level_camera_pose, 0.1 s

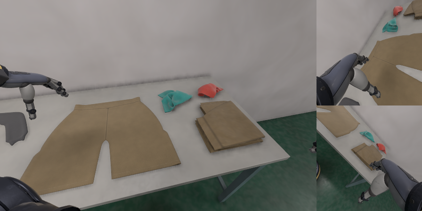R 467 349 152, 0 100 0, -42 0 91, 96, tips 15 -12 123, 21 106 124, 4 106 125, -13 107 122, -28 104 102. L -361 301 343, 0 100 0, -34 0 -94, 96, tips 15 12 123, 21 -106 124, 4 -106 125, -13 -107 122, -28 -104 102. Base. Head 20 42. Camera 1370, 0 67 74, 100 0 0
R617587288500600500458500591096t500500500i500500500m500500500r500500500l500500500 L410575336500600500466500406096t500500500i500500500m500500500r500500500l500500500 B500500500 E500500

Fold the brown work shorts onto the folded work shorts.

B512501575 E501500
